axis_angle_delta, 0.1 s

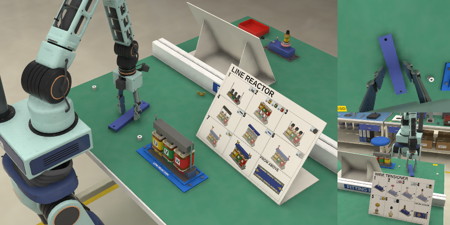R 395 122 30, 0 0 -100, 24 -97 0, 60. Base. Camera -452 -1120 1165, 51 61 -61, 77 -64 0

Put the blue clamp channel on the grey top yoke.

position: 0.0 0.0 -0.5; rotation: 0.21 -0.97 -0.12 0.2
base: 0.0 0.0 0.0
